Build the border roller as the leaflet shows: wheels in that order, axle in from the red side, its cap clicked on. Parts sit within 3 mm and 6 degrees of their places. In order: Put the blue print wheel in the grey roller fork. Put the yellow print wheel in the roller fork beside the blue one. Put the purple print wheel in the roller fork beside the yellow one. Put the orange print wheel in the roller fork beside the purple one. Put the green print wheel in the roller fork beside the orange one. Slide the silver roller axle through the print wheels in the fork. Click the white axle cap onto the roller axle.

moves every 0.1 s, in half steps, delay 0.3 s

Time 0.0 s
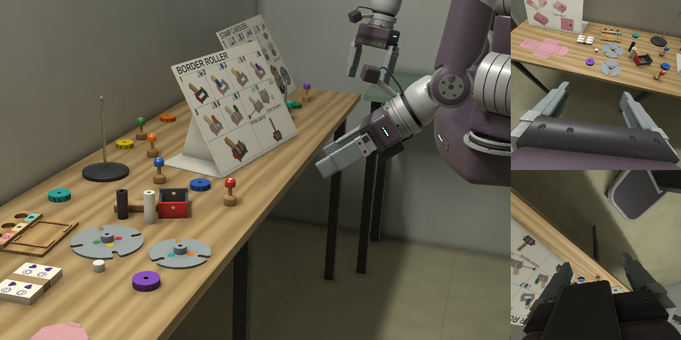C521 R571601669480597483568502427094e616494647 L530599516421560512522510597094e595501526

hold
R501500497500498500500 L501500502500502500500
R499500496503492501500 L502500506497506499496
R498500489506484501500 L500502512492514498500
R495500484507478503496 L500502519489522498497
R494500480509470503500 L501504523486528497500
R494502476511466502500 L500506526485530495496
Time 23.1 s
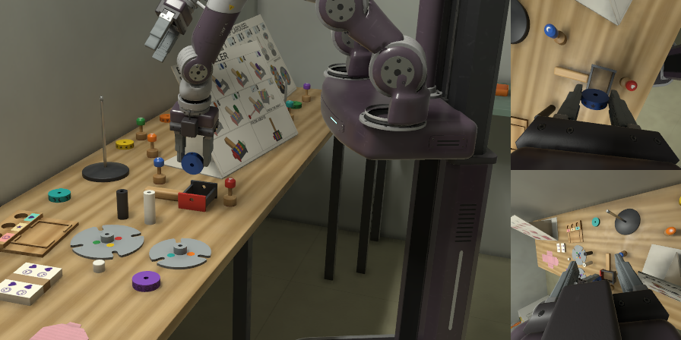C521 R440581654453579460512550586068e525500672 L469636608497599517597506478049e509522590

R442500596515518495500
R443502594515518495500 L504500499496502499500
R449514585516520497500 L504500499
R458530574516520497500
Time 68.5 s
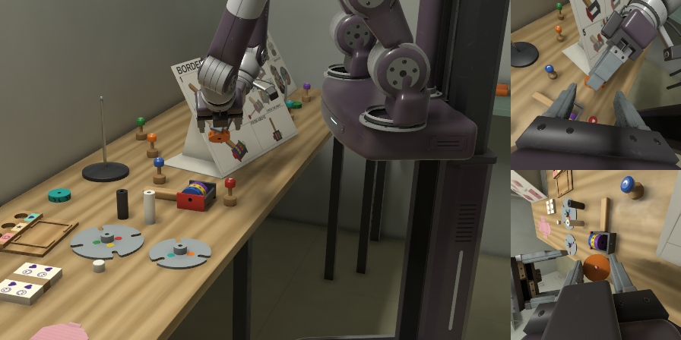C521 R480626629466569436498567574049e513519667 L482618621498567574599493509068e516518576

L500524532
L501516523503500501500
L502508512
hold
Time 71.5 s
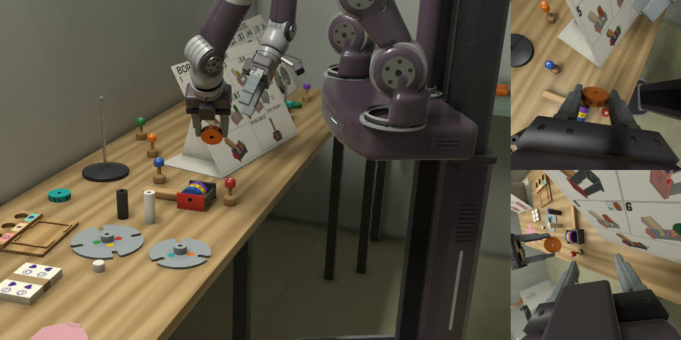C521 R499619668461578450509557582068e534507689 L476623620504589545600501491049e516517585

R560496600514510497500 L496546489465516508500
R560498602513510495500 L501550489465516508500
R560498602515510495500 L501544491468514507500
R560498602515510495500 L500532494476510504500
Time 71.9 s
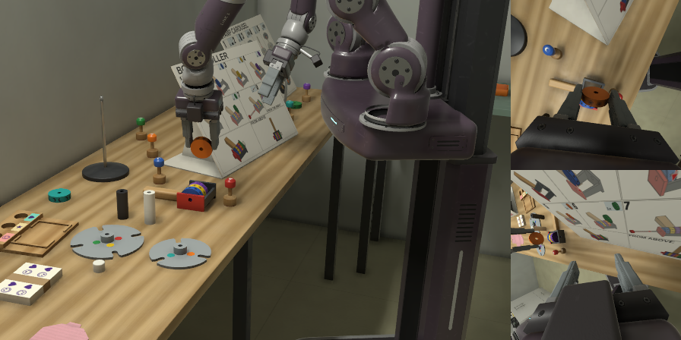C521 R512619690459582461515548586068e545505697 L473631617503598519598501480049e513521592

R560498600515510495500 L502520493484506503500
R558500601513510495500 L501508496
R550506603514510497500 L501502497496500501500
R541514606516510497500 L501500497498500501500
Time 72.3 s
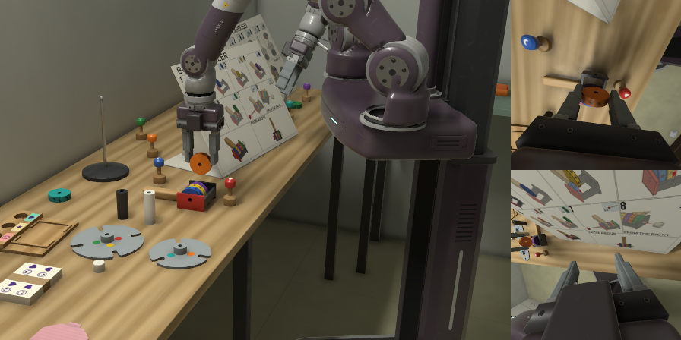C521 R524618712459587472523539589068e554504703 L472638616501600501596500472049e511526598

R530524610515510495500
R519530612513510495500
R516534613514510497500 L502498499
R514536614516510497500
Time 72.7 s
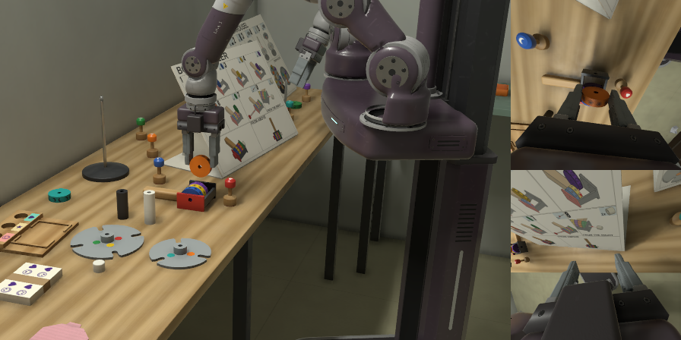C521 R533620731459589482529532590068e558507709 L472639615500600500596500472049e511526599

R514534614516510497500
R512534614516510497500
R513534612516512499500
R514534614516512499500
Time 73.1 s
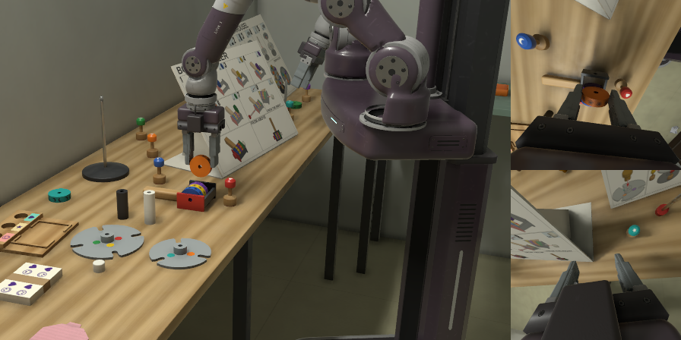C521 R536628758460592494536522591068e560518724 L472639616500600500596500472049e511526599

R514534614516512497500
R512534614516510497500
R513534612516510499500
R512532610516510499500
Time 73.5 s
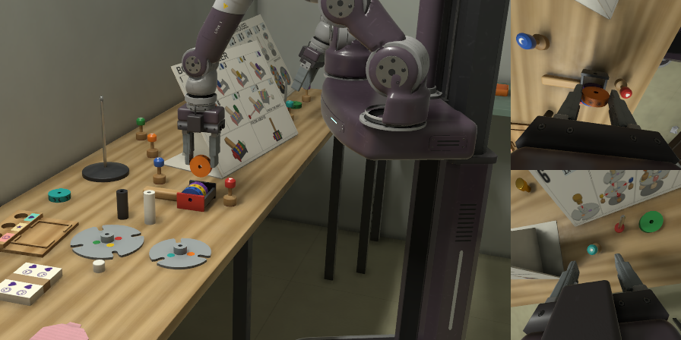C521 R539636782462592506543512589068e561530734 L472639616500600500596500472049e511526599

R511528593515510499500
R508520571512508498500
R506512547508506499500
R502506525
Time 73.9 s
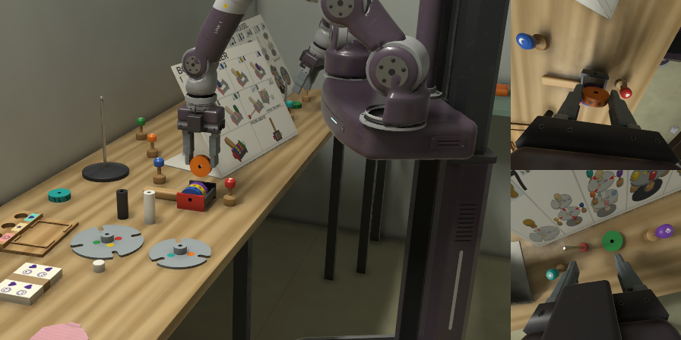C521 R541643804464592516549504587068e562545742 L472639616500600500596500472049e511526599

hold
hold
hold
R500498500
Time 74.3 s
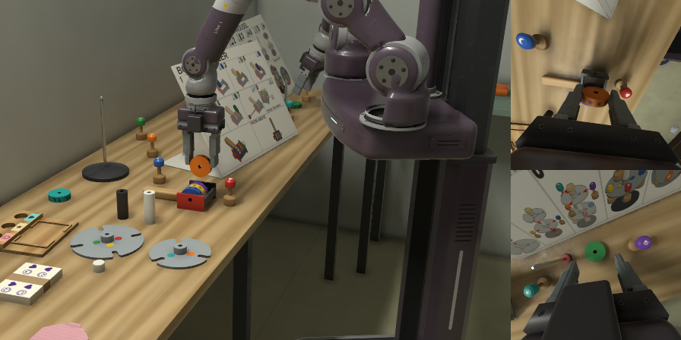C521 R542645811465592520551501586068e562551744 L472639616500600500596500472049e511526599

hold
hold
hold
hold
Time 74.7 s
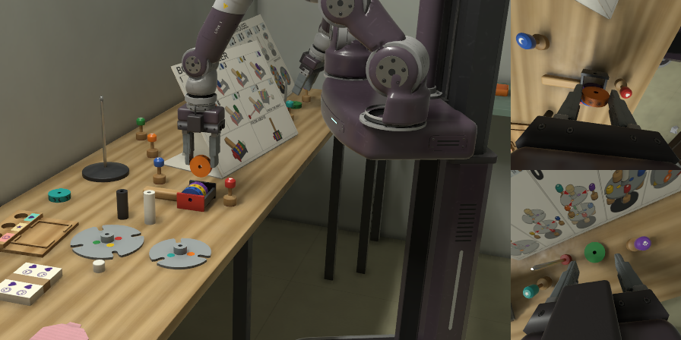C521 R542645811465591520551501586068e562551744 L472639616500600500596500472049e511526599

hold
R501496496
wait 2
R501498497
hold
R499500498
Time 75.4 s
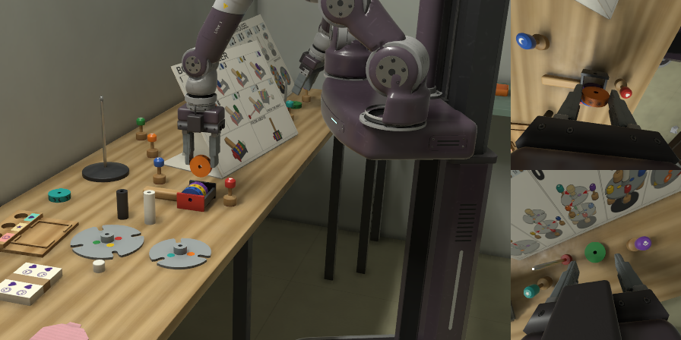C521 R542645811465591520551501586068e562550744 L472639616500600500596500472049e511526599

R494512502502500499500 L498504501
R485528505 L496512501500498500500
R477544508503500501500 L496524501
R477552512 L497532499
R482544510 L499534496
R489526506 L500530494
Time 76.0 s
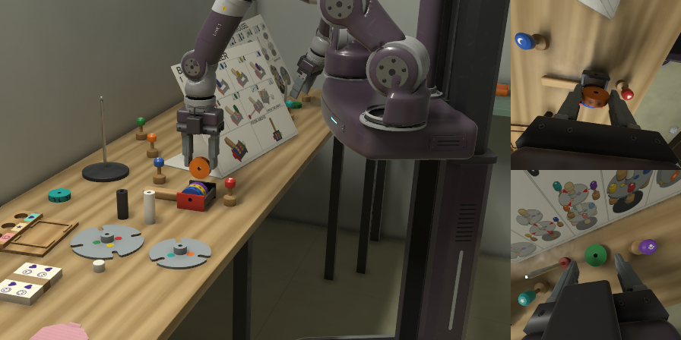C521 R539650812465591521551500586068e560556745 L472642616500600500596499473049e510528599

R496510501 L500524494
R499502498500500500477 L500522494
L501520496
L501518497
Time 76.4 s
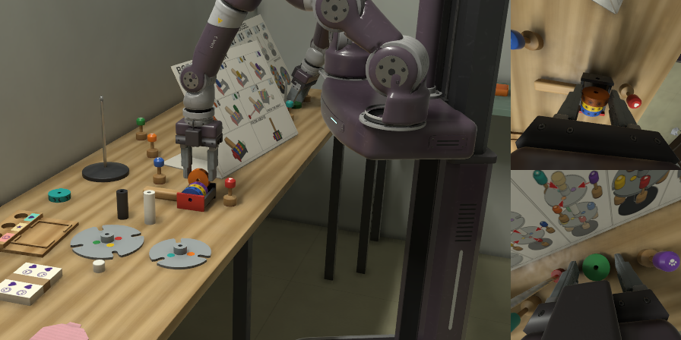C521 R536657814465591521551500586068e559563747 L471649615500600500596500473049e507533600

L501514497
L501508497
hold
L501500497501498502510
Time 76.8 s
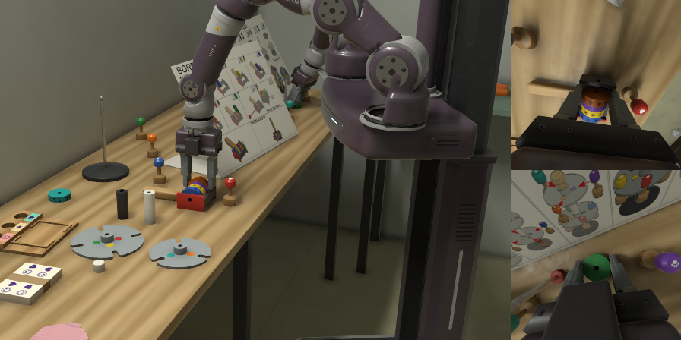C521 R536657814465591521551500586049e558563747 L471653615500600500596500473049e505536600

R501488497 L501500497500498500509
R502478495 L502500499500500500500
R507464483497498499500
R513456464495496498500
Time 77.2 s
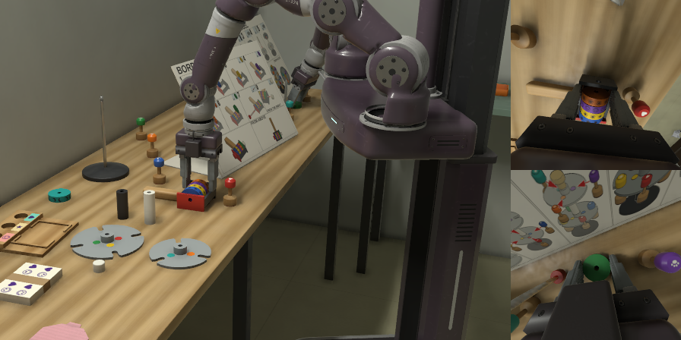C521 R536657814465591521551500586049e558563747 L471653615500600500596500474059e505537600

R520454436489492498500
R526460411484490497500 L501498497
R530464397480488496500 L501494497
R534464389478486497500 L501486497502500499504
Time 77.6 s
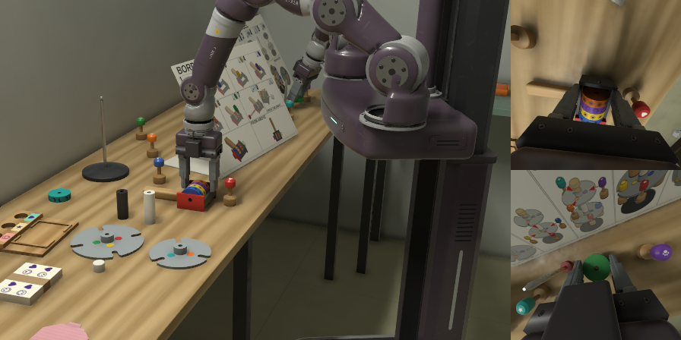C521 R538649807466592517549502587049e560551744 L471653615500600500596500473058e505537601

R535466386478486497500 L502470499
R535466386478486497500 L504456499504498501504
R531466388477486495500 L507448502512494498500
R525468388477486495500 L512446504520490495500
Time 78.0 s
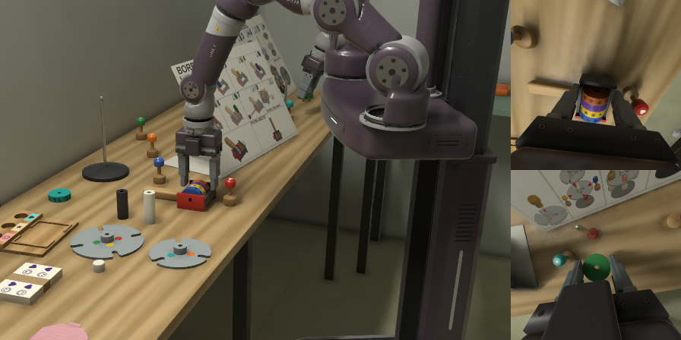C521 R545642785467594502542512590049e563537737 L471650615500600500596500473062e506534600

R510474387479486495500e498456475 L515452506528488495500e513476483
R493482386479486495500 L519458506534486495500
R472488389478486497500 L519460506536484494500
R459492387478486497500 L517460507538484493503
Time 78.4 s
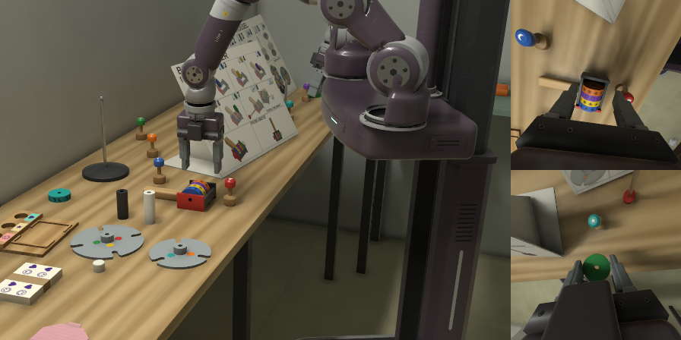C521 R549636762470594486534524591049e565526730 L473640616502599513598501480065e510526594

R453494387477488495500 L518458509538484493500
R451492388479488495500 L517458507538484493500
R451492388478486497500 L517456507538484493500
R451494388478486497500 L517456507538484493500
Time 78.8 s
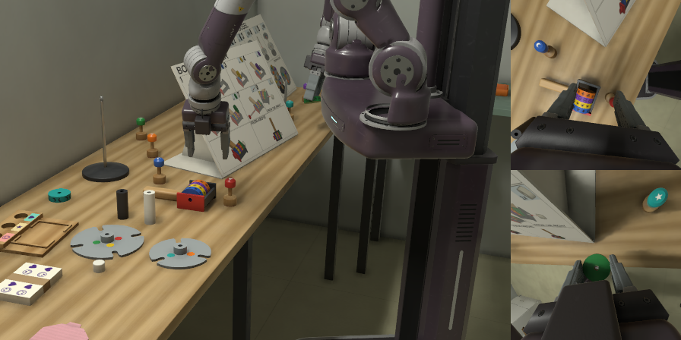C521 R543635742475593472527535590049e560521727 L476632617503593536599501490068e512522588

R449494389478486497500 L517458507536484494500
R451492390480488498500 L516460505533484493503
R452492392483490500500 L514468504528488495500
R452494392484492501500 L510476503520492497500
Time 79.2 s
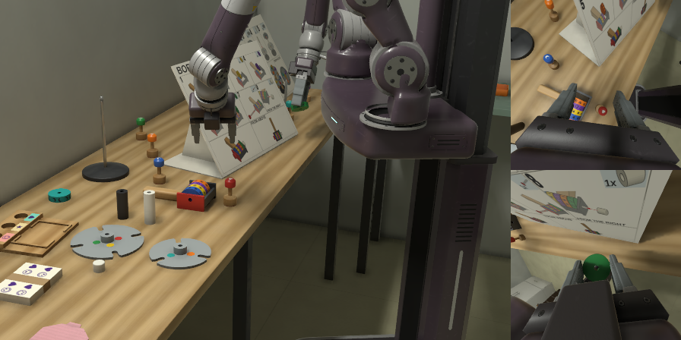C521 R532634719482588456520547586049e550519722 L480623619501581559600498502068e516519580

R448494393487494505500 L506486500512496498500
R450494397490498508500 L504492499506498498500
R450492397493498511500
R448490397494500513500
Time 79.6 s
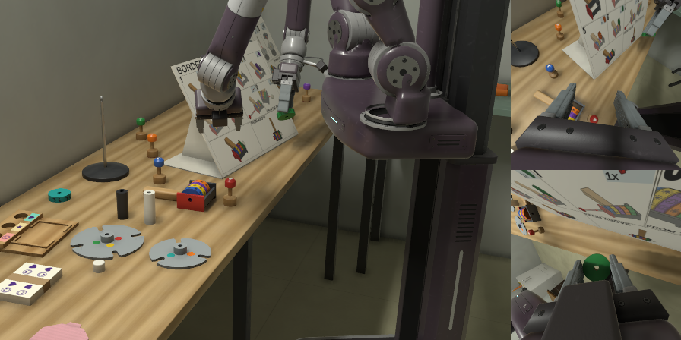C521 R520633693486582445514557581049e535519714 L482617620498569573599494509071e518517576

R446488398494500513500
R445488401493500511500
R443486401493500511500
R441484402494500513500
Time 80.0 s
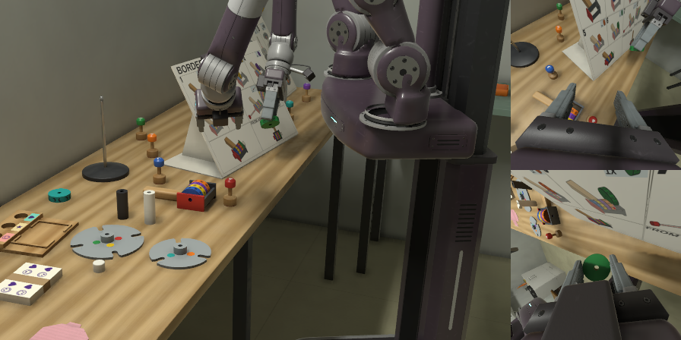C521 R508632672481579441509561579049e525519701 L482617620498568573599493509071e518518575

R439484403494500513500
R440484404496500512500
R441484404494500513500
R443484409493500511500
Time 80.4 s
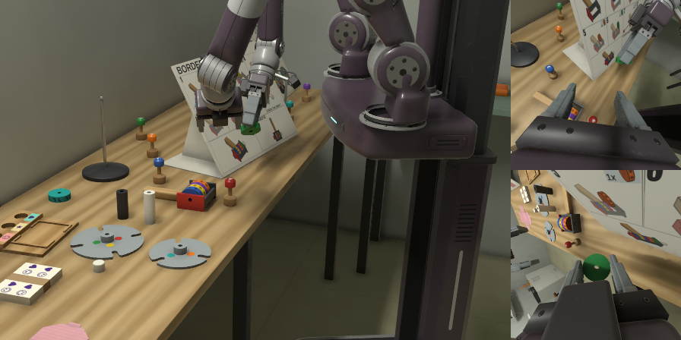C521 R495630651476575438504564577049e519519684 L482617620498568573599493509071e518517575

R456486426494500508500
R467490448496500508500
R481492470
R494496487
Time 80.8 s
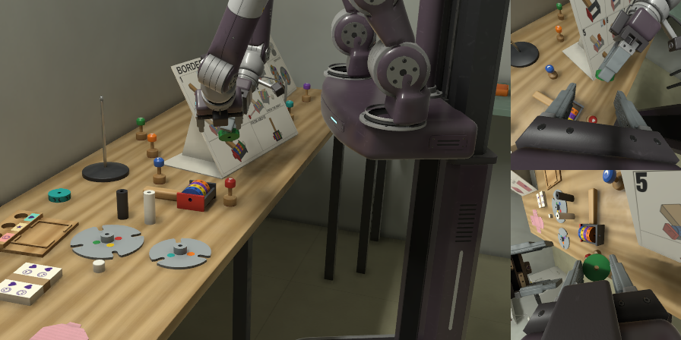C521 R483627633472571436499567574049e516519670 L482617619498568573599493509071e518517575

hold
hold
hold
hold
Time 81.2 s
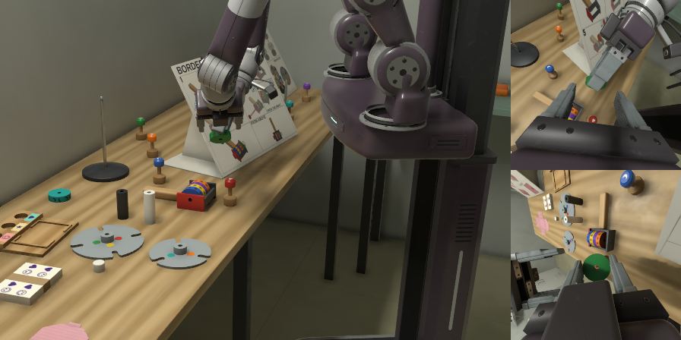C521 R481626629470570435498568574049e516520667 L482617620498568573599493509071e518517575

hold
hold
R503498501
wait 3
L502508506
L502520512
L503534522502500499500
L503542527502498499500
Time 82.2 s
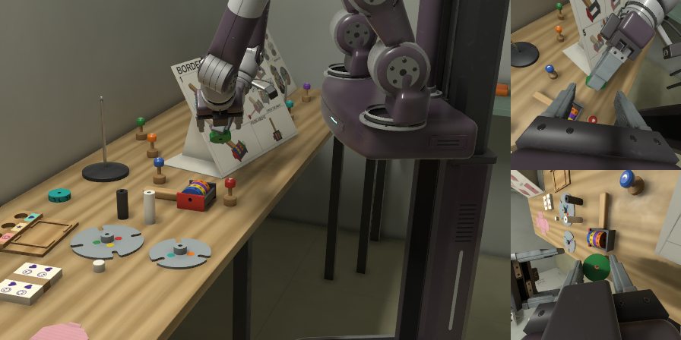C521 R481626629470570435498568574049e516520667 L482617620498568573599493509071e517518576

L502540529
L503534528
L503522522
L502510512
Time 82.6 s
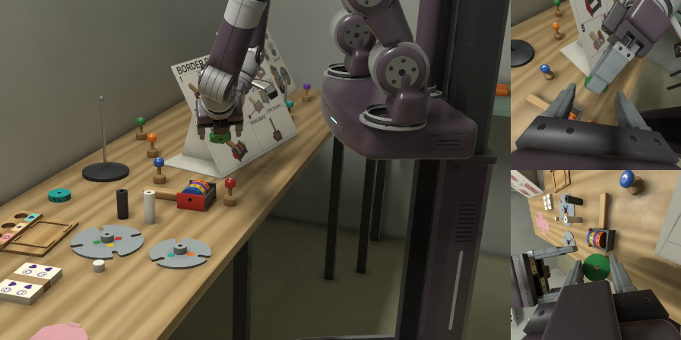C521 R481626629470570435498567574049e516520667 L482625625498567574599492509071e513524579

L500502506
Re481498500 Le487500500
hold
hold
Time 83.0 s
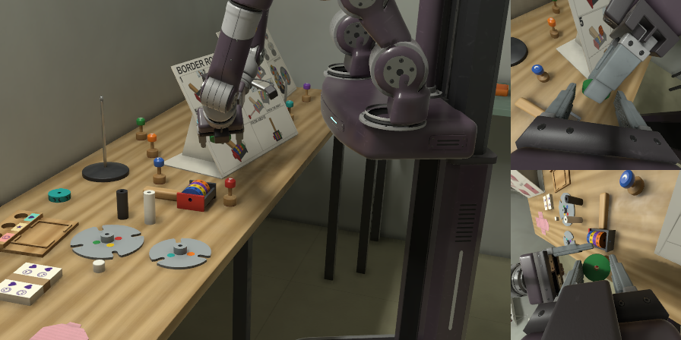C521 R481626629470570435498568574049e516520667 L482629629498567574599492510071e511527582

hold
L504498499502500499474
hold
hold
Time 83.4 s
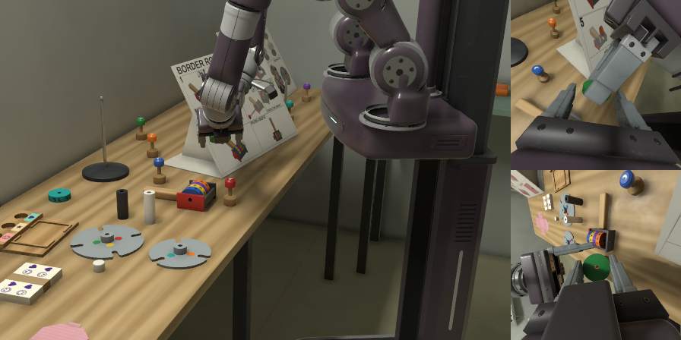C521 R481626629470570435498568574049e514519667 L482629629498567574599492510071e511527582

hold
R502500499500500500519
hold
hold
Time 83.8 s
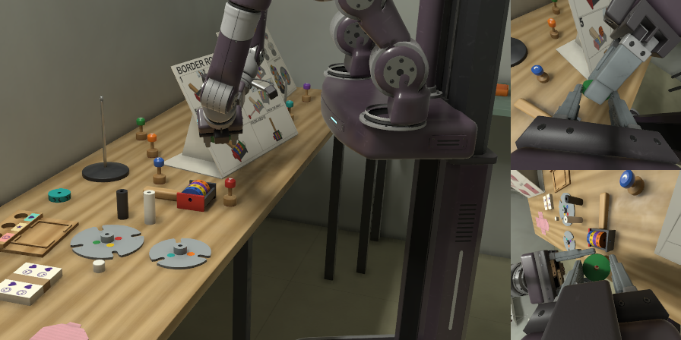C521 R481626629470570435498568574049e514519667 L482629629498567574599492510049e511527581

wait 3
R502496499
R501492504 L503502497
R500486513 L504506492498500501500
R503478528500504500500 L502510487494502502500
